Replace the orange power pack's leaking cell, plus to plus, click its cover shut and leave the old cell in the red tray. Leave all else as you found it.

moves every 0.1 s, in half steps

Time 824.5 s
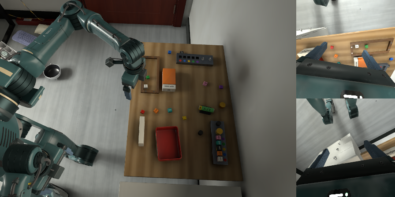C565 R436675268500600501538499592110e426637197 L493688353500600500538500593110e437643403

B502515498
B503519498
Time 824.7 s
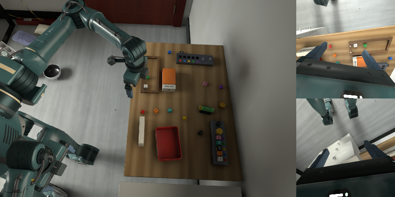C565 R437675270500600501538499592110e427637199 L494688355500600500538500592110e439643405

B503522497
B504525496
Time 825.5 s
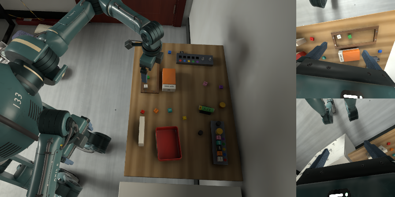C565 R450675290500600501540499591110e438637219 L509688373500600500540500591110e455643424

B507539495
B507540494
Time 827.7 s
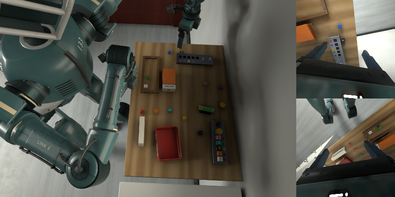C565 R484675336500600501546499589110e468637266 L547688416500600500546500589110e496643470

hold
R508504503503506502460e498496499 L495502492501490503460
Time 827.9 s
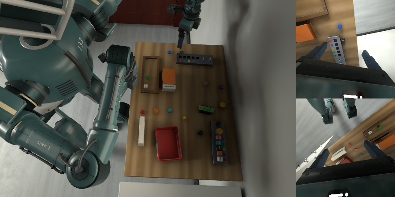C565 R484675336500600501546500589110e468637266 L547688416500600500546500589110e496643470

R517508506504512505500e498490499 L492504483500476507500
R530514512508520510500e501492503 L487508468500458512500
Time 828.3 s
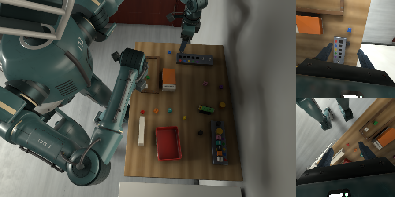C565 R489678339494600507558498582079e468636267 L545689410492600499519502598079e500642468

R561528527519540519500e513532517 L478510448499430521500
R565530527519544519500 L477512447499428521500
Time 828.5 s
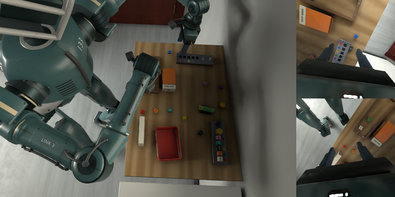C565 R496681341488598514569498572070e469639269 L542690404486599496493503600070e503641465

R565530527519544519500 L477512447499428521500
R565530527521544516500 L476510444495428518500
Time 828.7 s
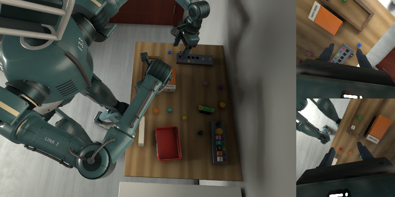C565 R505685345484595525583499556070e471643271 L539692397479597490461501592070e505641464

R564530529523544512500e506552516 L476510444492428516500
R564530529527544510500 L476510444487428513500
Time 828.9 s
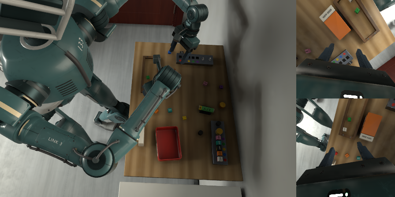C565 R511688348485592536591499542070e472648273 L537693391478596481439501579070e505641463

R565530527528544508500 L478512446484428511500
R567530529527544506500 L477512447484428511500
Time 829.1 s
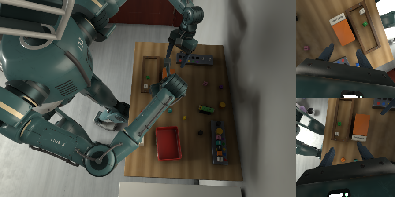C565 R518691351488587547596498527070e472653274 L534695386481593470420503560070e504642465

R565528527526544504500 L477510447484428511500
R559526523523540505500 L480510449484430511500
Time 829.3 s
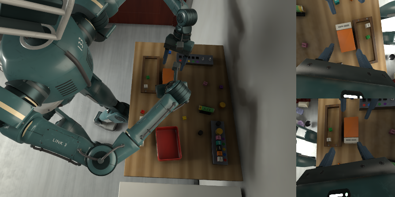C565 R525694353495583556599498512070e472658275 L532696380486591460407503538070e502643467

R549522520520532506500 L482510453485434509500
R538516515515524502500 L486508463487448506500
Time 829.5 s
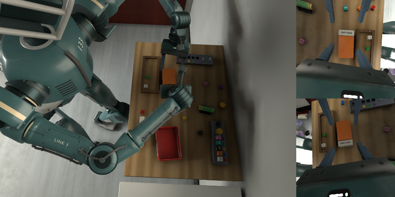C565 R529696355498579561600500503070e472661277 L531697376492589455402501521070e500644468

R525510509509516501500 L492504476491466504500
R511504505504508500500 L496502488495482504500
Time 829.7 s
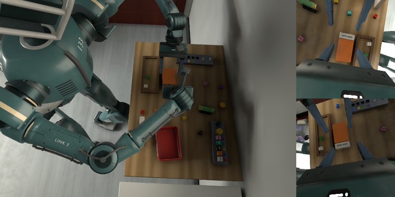C565 R532697356502577564600500497070e472663277 L530697374497587451400501507070e499645469

hold
R500500500
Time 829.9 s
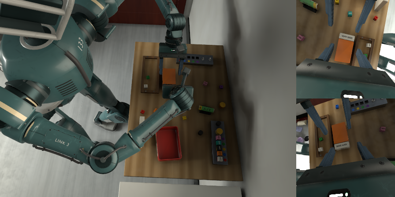C565 R532697356502577564600501496070e471663278 L529697373498587450400500504070e499645469

hold
R500502500
R500508504 L499506494
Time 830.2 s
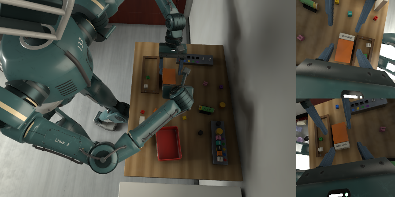C565 R532697356503577564600500496070e471663278 L529697373498587450400500504070e499645469

R497516508 L499514487
R498520511501500498500 L500518486
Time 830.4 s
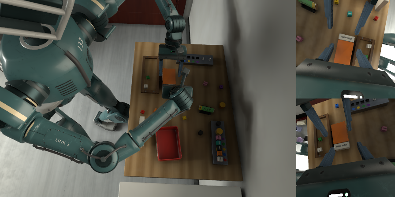C565 R532699357503577564600500496070e471664278 L529699371497587450400500504070e500645468

R498518511 L501518487501500498500
R497510508 L499524490
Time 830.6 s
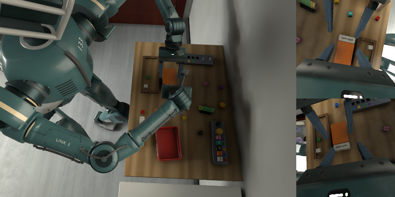C565 R532701358503576565600500496070e471665278 L529700370498587450400500504070e501645467

L499532494
L500532500e504500498
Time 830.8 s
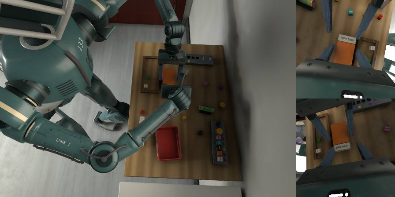C565 R532701359503576565600500496070e471666279 L529705370498587450400500504070e502645466

L501526503500500500460e501498498
L500514500500500500460e502498501
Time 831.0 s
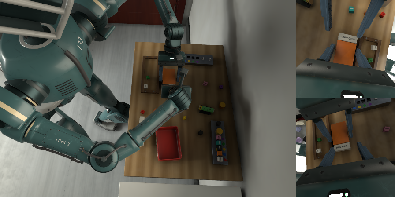C565 R532701359503576565600500496070e471665279 L529707370498587450400500504066e502645466

L500504500500500500460e500500500
L500500500500500500460e502500501
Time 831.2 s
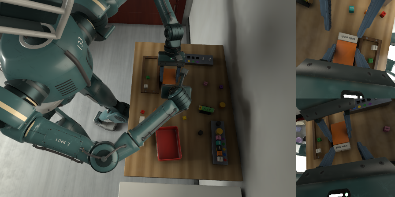C565 R532701358503576565600500496070e471665279 L529707370498587450400500504057e502645466

L502500501500500500490e500500500
L507498500500500500490e501500498
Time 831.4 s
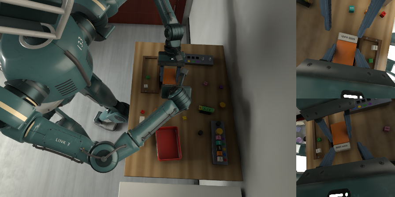C565 R532701358503576565600500496070e471665279 L529707370498587450400500504057e502645466

L514496500500500500490e505498496
Re501498498 L517498499e506496494
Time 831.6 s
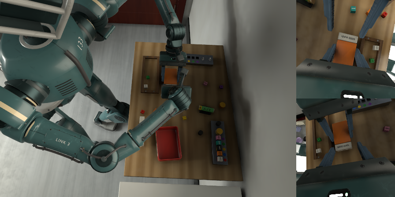C565 R532701358503576565600500496070e471665279 L531707370498587450400500504057e503645466

R500504500 L515500498
R501522506 L510500499
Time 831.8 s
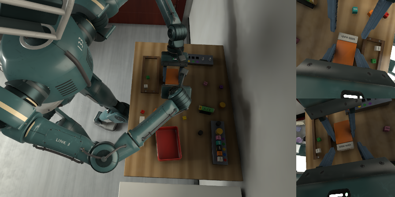C565 R532702358503576565600500496070e471665278 L533707370498587450400500504057e503645465

R501538510
R499540509
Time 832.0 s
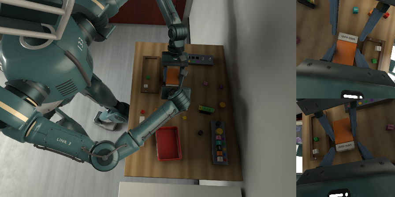C565 R532705360503576565600500496070e471667280 L533707370498587450400500505057e504645465

R500530504498500499460
R500516500500500500460
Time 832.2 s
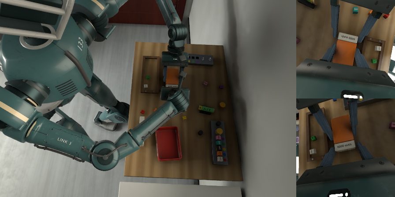C565 R532709360503577564600500496069e471669280 L533707370498587450400500504057e504645465

R500504500500500500460
R501500498500500500460
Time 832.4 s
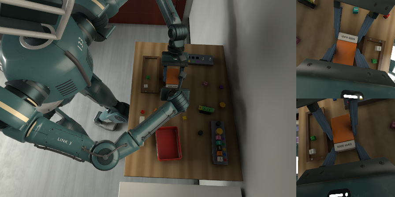C565 R532710360503576564600500496057e471669281 L533707370498587450400500504057e504645465

R501498498500500500490
R500500500500502500490 L500500500500500500500
R500500500500502500490 L500498500
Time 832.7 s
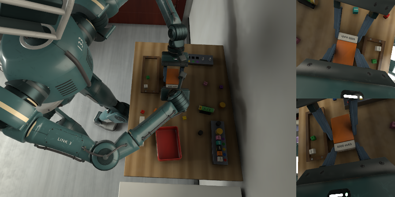C565 R532710360503576564600500496057e471669280 L533707370498587450400500504057e504645465

R500504500 L500494500
R503508499 L500488500
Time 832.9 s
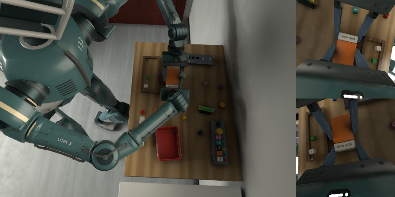C565 R532709360503576564600500496057e471669280 L533707370498587450400500505057e504644465

L500478500
R501508498 L498472499
